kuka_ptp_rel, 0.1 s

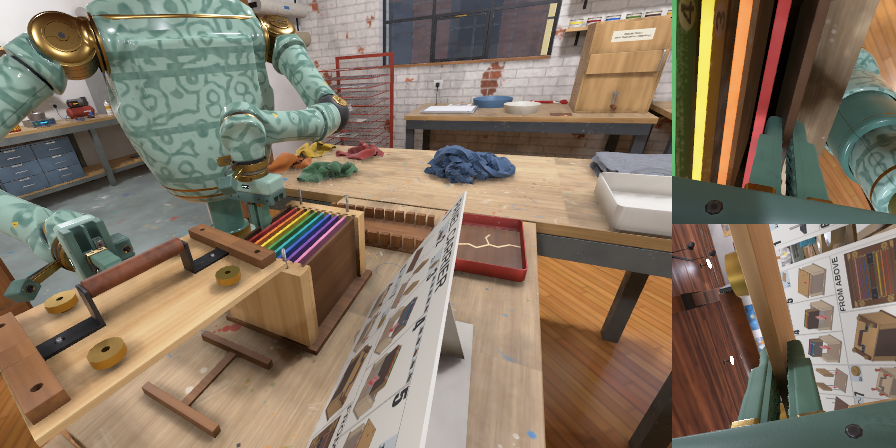R joints 20 57 -53 101 -71 -33 53, 530 -283 230, 96 29 0, 0 0 -100, 8. L joints 54 3 -74 86 93 -122 51, 387 -36 150, 0 1 -100, -91 -43 0, 5. Torso joints 517. Base. Camera 962 -253 457, -73 51 -46, 60 80 -7

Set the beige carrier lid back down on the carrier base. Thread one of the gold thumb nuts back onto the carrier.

R: PTP_REL {A1 0.05, A2 -0.05, A3 -0.02, A4 -0.02, A5 0.11, A6 0.05, A7 -0.16}
R: GRIP(0.0)
L: PTP_REL {A1 -0.02, A2 0.05, A3 -0.01, A4 0.08, A5 0.01, A6 0.01, A7 0.03}
L: GRIP(20.4)
